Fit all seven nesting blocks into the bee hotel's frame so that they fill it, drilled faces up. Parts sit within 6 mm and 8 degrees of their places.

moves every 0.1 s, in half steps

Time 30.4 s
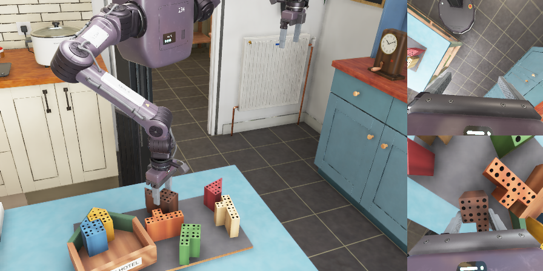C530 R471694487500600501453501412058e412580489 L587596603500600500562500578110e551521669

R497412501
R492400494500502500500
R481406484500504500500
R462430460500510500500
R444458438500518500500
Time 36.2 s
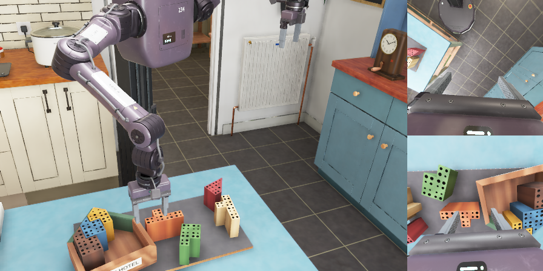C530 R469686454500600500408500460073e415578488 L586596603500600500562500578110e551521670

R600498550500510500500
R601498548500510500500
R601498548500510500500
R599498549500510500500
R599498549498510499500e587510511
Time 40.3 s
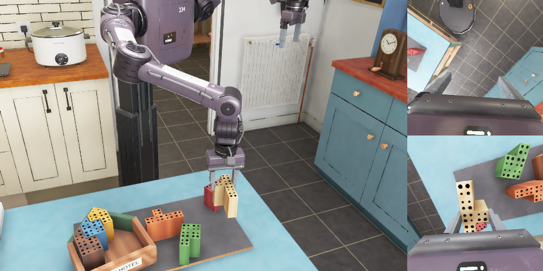C530 R519674477501600500401500484057e451581492 L587596603500600500562500578110e551521670

R424460459502534501500e443466480
R409482449500538500500e432480483
R402494445500538500500
R400498444500538500500
R402500445500538500500
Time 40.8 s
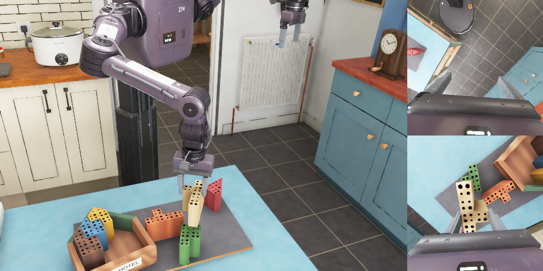C530 R494671462500600500402500520057e431575487 L586596603500600500562500578110e551521670

R404498446500538500500
R403498448500538500500
R404496446500538500500
R404496446500538500500
R404498446499538502500
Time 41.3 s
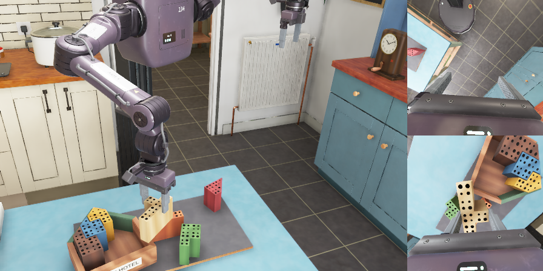C530 R471671448500600501414500550057e414575488 L586596603500600500562500578110e551521670

R404498446499538502500
R406498447500538500500
R408500448498538499500
R417508455497536501500
R434514466499532502500
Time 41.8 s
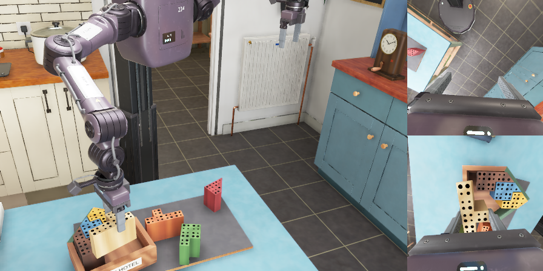C530 R444673431500600500440500580057e407576490 L586596603500600500562500578110e551521670

R461512480499522502500
R484506492500510500500
hold
R500498504
hold
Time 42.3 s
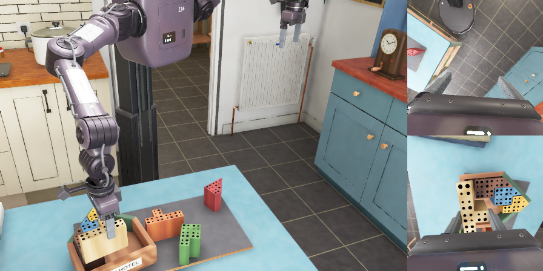C530 R440675429500600501446499584057e408577490 L587596603500600500562500578110e551521670

hold
hold
hold
R502496505
hold
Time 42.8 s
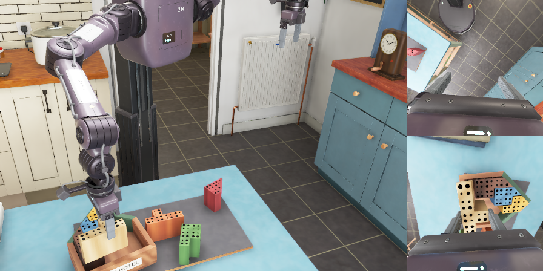C530 R440675429500600501445499584057e408577490 L586596603500600500562500578110e551521670

hold
hold
R499502506
R499512506497502501500
R497526505
R497538505
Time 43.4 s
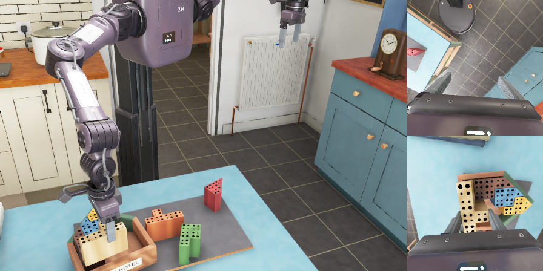C530 R440680430500600500446500584057e408579490 L586596603500600500562500578110e551521670

R498552504e531520491
R499560502
R501552503
R497544505
R498528504
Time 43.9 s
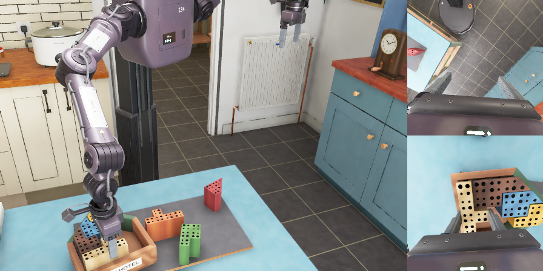C530 R440694430500600500446500584057e414585489 L586596603500600500562500578110e551521670

R498516504500500500510
R500504504500500500509
R500498504
hold
hold
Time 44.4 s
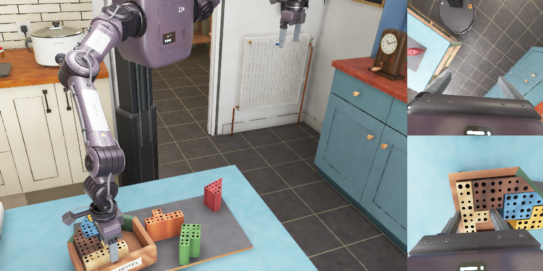C530 R440696430500600500446500584066e416587489 L586596603500600500562500578110e551521670

hold
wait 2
R501484503
R501468503
R503454508
R511450517500498500506
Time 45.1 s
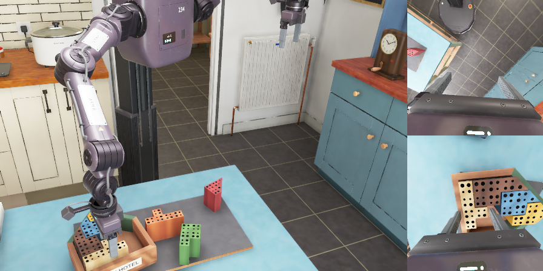C530 R440690430500600500446500584066e412583489 L586596603500600500562500578110e551521670

R532464534
R554484553500498500500
R571496568500496500500
R580498575500496500500
R581498578500496500500
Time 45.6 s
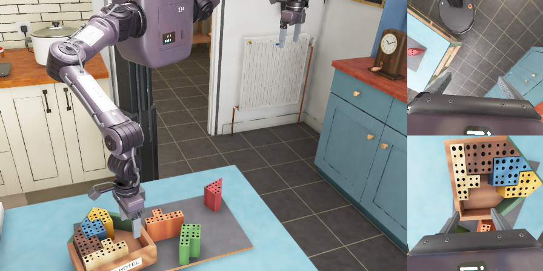C530 R455686444500600500444500583072e408580490 L586596603500600500562500578110e551521669

R581498578500494500500e526500493
R581498578
R581498578500496500500
R581500578500494500500
R582498576
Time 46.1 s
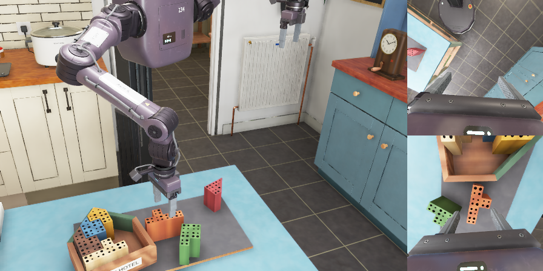C530 R478686465500600499440500580072e416582489 L586596603500600500562500578110e551521669

R581498578502496501500
R581498578503496499500e569512497
R581498578501496498500e570510500
R580498577498494499500e574512504
R577504573500494500500
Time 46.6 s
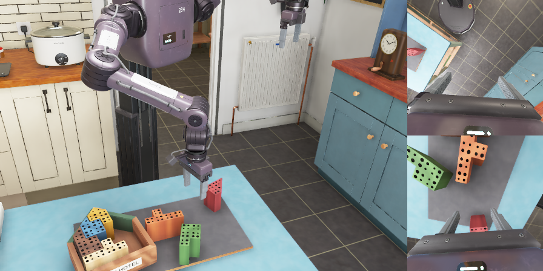C530 R500686486500600500437500577072e433585488 L587596603500600500562500578110e551521670

R573510569
R555520555500498500500
R535524536
R514518516
R503510504
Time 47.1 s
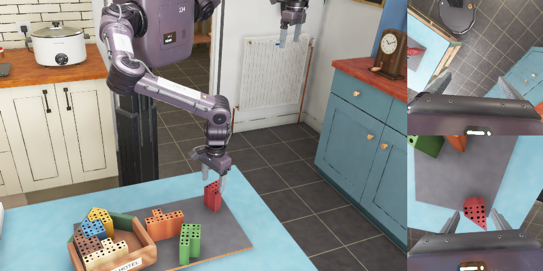C530 R514691499499600500435500576072e447590492 L587596603500600500562500578110e551521670

R498504499
hold
R497500501
hold
hold
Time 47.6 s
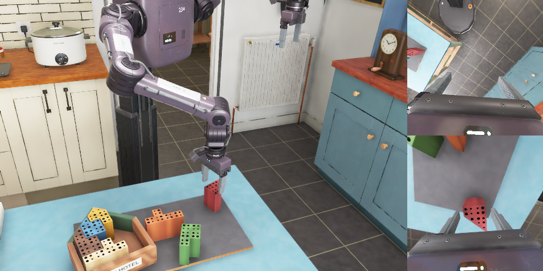C530 R514692499500600500435500576072e447591492 L587596603500600500562500578110e551521670

hold
R496498498
hold
hold
hold
R497508501500498500500
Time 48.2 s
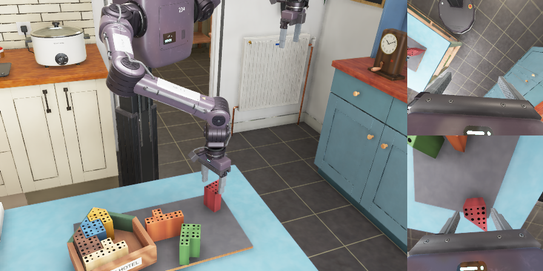C530 R513692498500600500435500576072e446591492 L587596603500600500562500578110e551521670

R498520499
R497528501
R497528501500500500474
R497520501
R497508501
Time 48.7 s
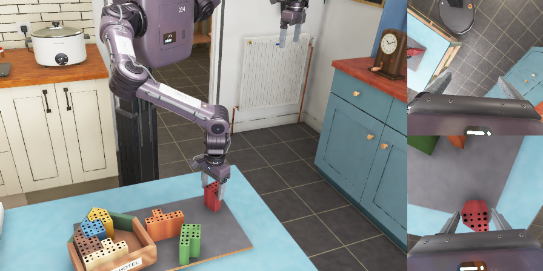C530 R513698498500600500435500576072e448594494 L587596603500600500562500578110e551521670

hold
hold
hold
hold
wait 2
R492486498500496500500
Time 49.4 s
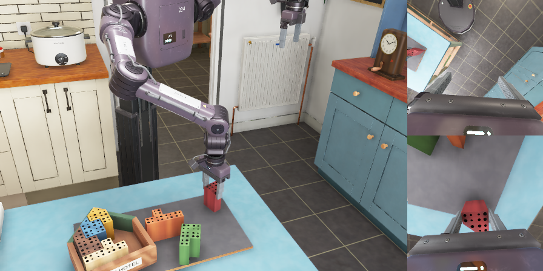C530 R513698498500600500435500576058e448594494 L587596603500600500562500578110e551521670

R484470492500490500500
R461440475501476498500
R434412462501462498500
R416400450500452500500e412432475
R407406445500446500500
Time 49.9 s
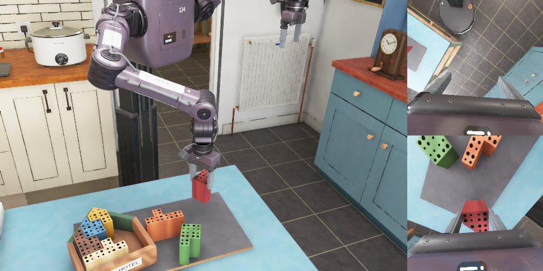C530 R501681490500600500417500555058e432582488 L587596603500600500562500578110e551521670

R403432443500444500500
R403460443499442502500
R404482442499442502500
R406494443500442500500
R404498442500442500500
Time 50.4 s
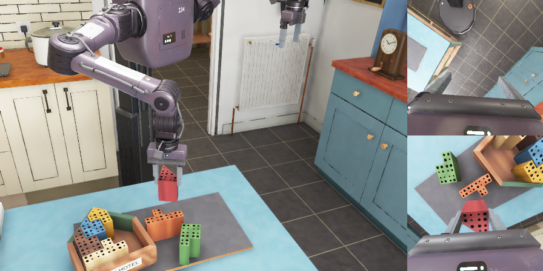C530 R475671473500600500400500504058e407575490 L587596603500600500562500578110e551521669

R405498444500444500500
R404498446500444500500
R409502446499444502500
R423508453499452502500
R443514466500464500500
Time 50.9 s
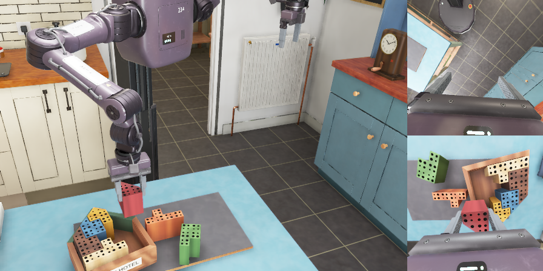C530 R450672458500600500411500455058e393573495 L586596603500600500562500578110e551521669

R469514482498478499500
R487508495
R496502503
hold
hold
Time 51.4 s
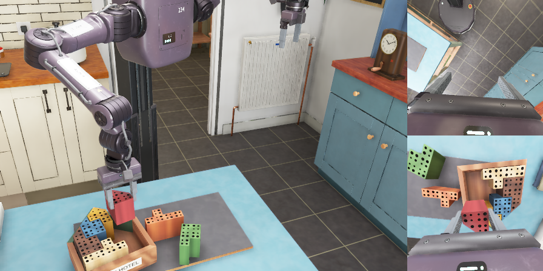C530 R446675455500600500416500446058e392574496 L586596603500600500562500578110e551521669

hold
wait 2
R502496505
hold
R503496504500498500500
hold
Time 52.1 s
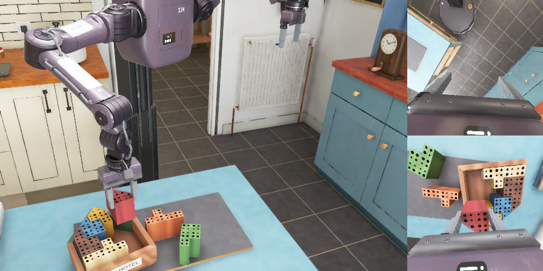C530 R446675455500600500416500446058e392574496 L586596603500600500562500578110e551521669

hold
hold
R497504505
R495512504
R496526503
R497540501
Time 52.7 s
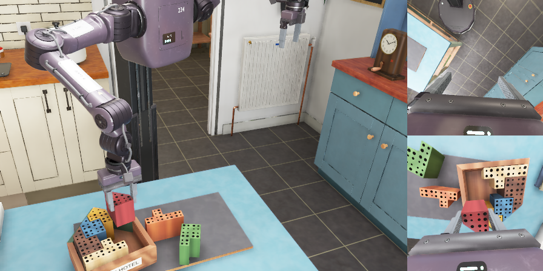C530 R446678455500600500416500446058e393574495 L586596603500600500562500578110e551521669

R496554503e528508485
R499560502
R501554503500500500500
R498546504
R498530504
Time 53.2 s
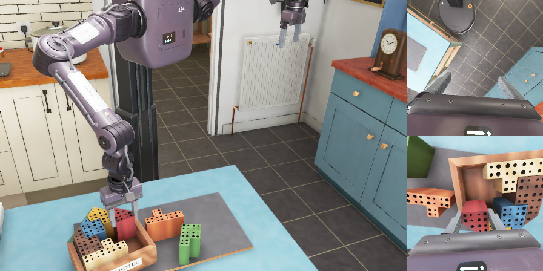C530 R446693455500600500416500446058e400578492 L586596603500600500562500578110e551521669

R498516504500500500510
R501504503500500500509
hold
hold
R499498502
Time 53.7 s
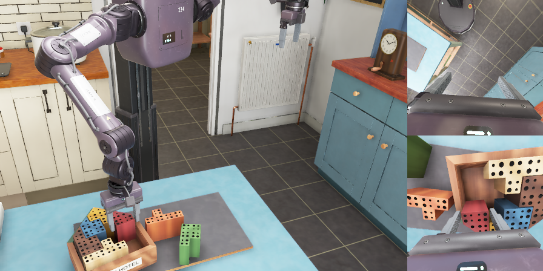C530 R446696455500600500416500446068e401579492 L586596603500600500562500578110e551521669

hold
hold
hold
hold
hold
R499484502
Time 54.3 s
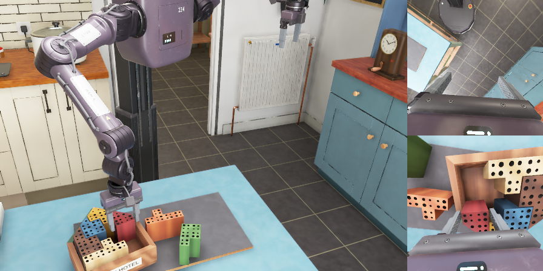C530 R445696455500600500416500446067e401578492 L586596603500600500562500578110e551521669

R501468503
R504454502
R512450502500504500506
R539466495500514500500
R567486492500524500500
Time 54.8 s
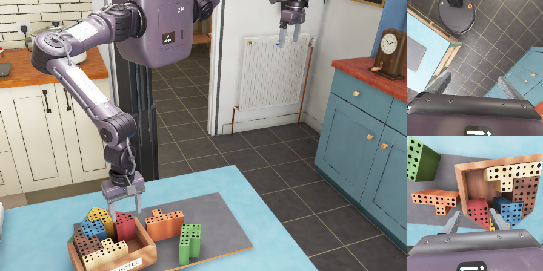C530 R449686455500600500413500450067e399576492 L586596603500600500562500578110e551521669

R592496487500532500500
R605498484499536502500
R609498484499538502500e607516481
R608498486500538500500e608514491
R607502485498536499500
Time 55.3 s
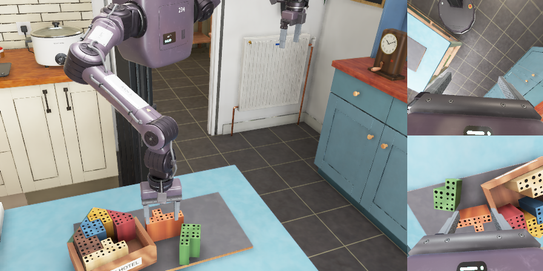C530 R478686450500600501402500481073e424580488 L587596603500600500562500578110e551521669

R599510488498534499500
R576518492500528500500
R551522493500518500500
R524518497498510499500
R504510500
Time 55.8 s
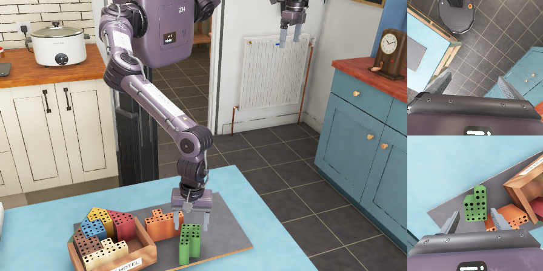C530 R496691447500600500400500504073e446587491 L587596603500600500562500578110e551521670

R495504502
hold
hold
hold
R501508503500498500500
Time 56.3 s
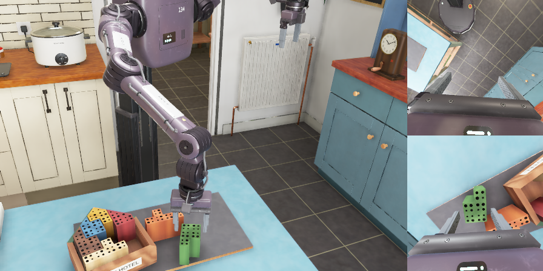C530 R496692447500600500400500504073e445588491 L586596603500600500562500578110e551521670

R499518502
R496526503
R496528503500500500474
R498518504
R498506504
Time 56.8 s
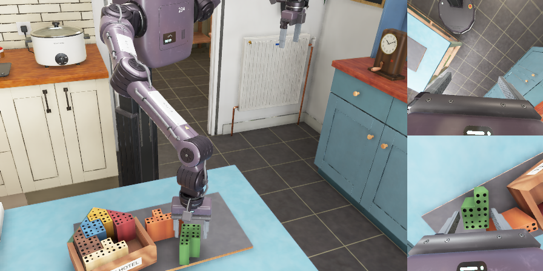C530 R496698447500600501400500503073e450592493 L587596603500600500562500578110e551521670

hold
hold
hold
hold
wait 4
R495496504
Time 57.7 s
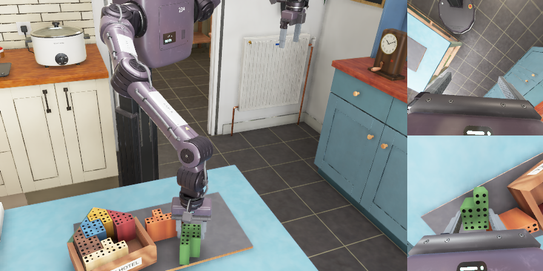C530 R496698447500600500400500503058e450592494 L587596603500600500562500578110e551521670

hold
hold
hold
R495484504500506500500
R489466503498512499500
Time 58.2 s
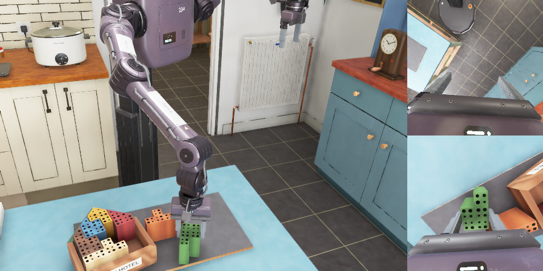C530 R496697447500600500400500505058e448591493 L587596603500600500562500578110e551521670

R473438500498524499500
R454414497500534500500
R440402494501538498500
R432406492501538498500
R430430491502538501500
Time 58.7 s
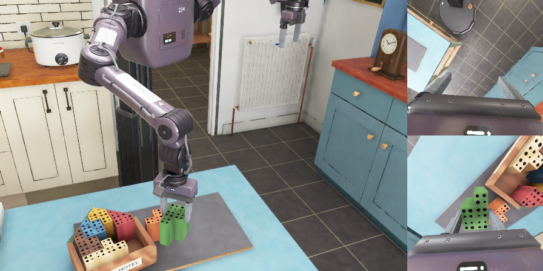C530 R483676445501600499406501534058e427580487 L586596603500600500562500578110e551521670

R432458492502538501500
R432482492500538500500
R432494492500538500500
R432498492500538500500
R432500492500538500500
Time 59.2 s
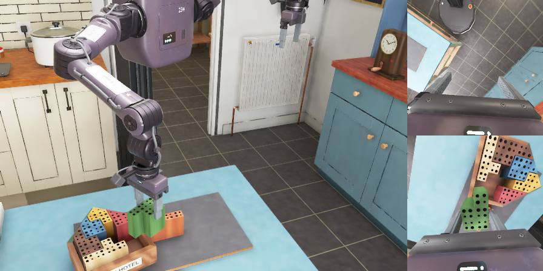C530 R465671442501600499424501565058e412578489 L587596603500600500562500578110e551521670

R441508492500538500500
R454514494500536500500
R471514499500526500500
R488508501498514499500
R496502503498506499500
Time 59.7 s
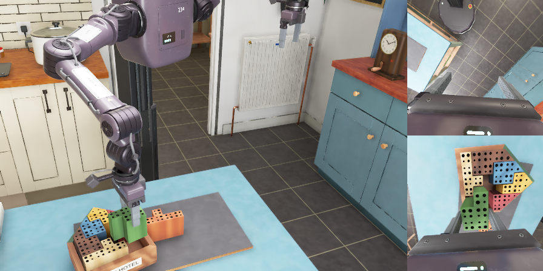C530 R454675440501600499445501583058e406578490 L586596603500600500562500578110e551521670

hold
hold
R500496504500500500500
hold
R501502503
R502512501
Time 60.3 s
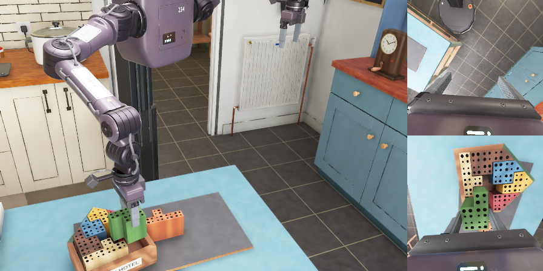C530 R454675440501600499446501584058e405579491 L586596603500600500562500578110e551521670

R502526501e522506493
R500540500500502500500
R498550499
R496560503
R499556502
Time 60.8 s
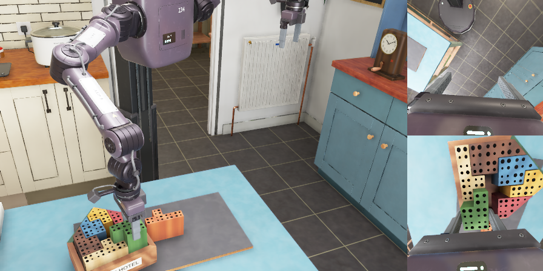C530 R454686439501600500447501585058e411583490 L586596603500600500562500578110e551521669

R498546504
R500528504
R500514504500500500510
R498504504500500500508
hold
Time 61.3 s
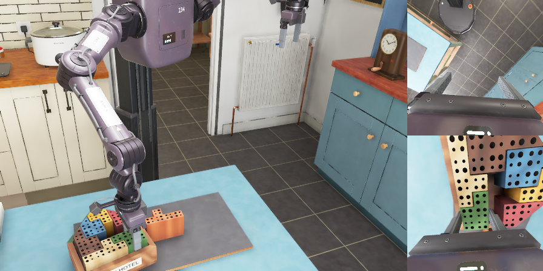C530 R454696439501600500447501584058e414587490 L586596603500600500562500578110e550521670

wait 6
R501498503
hold
R501498503
hold
hold
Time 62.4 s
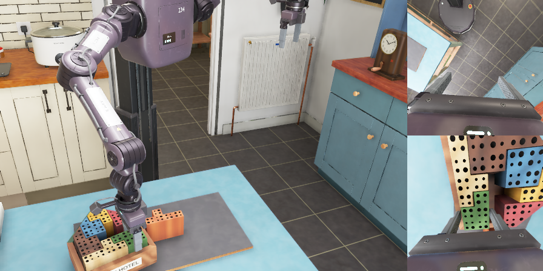C530 R455696439501600500446501584066e414587490 L586596603500600500562500578110e551521670

R501484503
R500468504
R503454511
R511448522500504500506
R529464544500510500500
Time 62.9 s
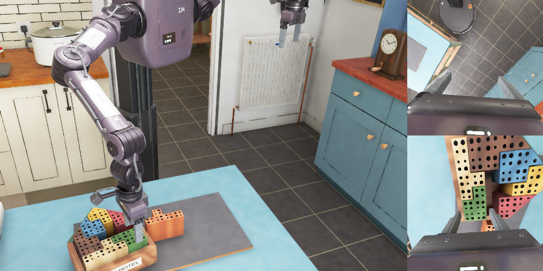C530 R455689440501600499447501585066e410583490 L586596603500600500562500578110e551521670

R544486568502516501500
R556502583502518501500
R561510588500518500500e515506497
R550520578500516500500
R538524558500514500500
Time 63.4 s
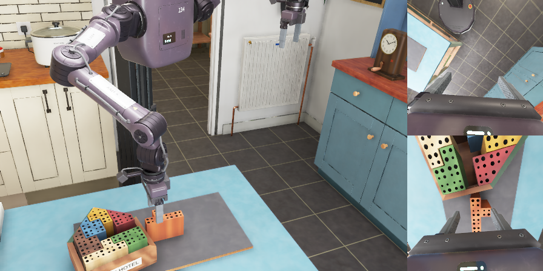C530 R470688461501600499461501592072e410583490 L587596603500600500562500578110e551521669

R518520534
R506510514502502501500
hold
R499500502500500500500
hold
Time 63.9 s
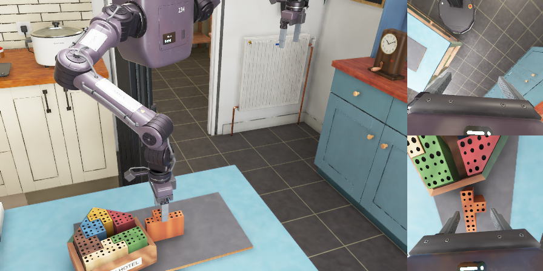C530 R472691465500600500465500594072e412585490 L586596603500600500562500578110e551521670

hold
R499504502
R499510502
R499514502
R499514502500500500474
R497510501
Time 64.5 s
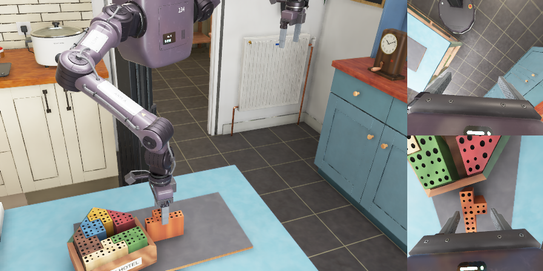C530 R473695465500600500465500594072e413587490 L586596603500600500562500578110e551521670

R497504501
hold
hold
hold
hold
hold
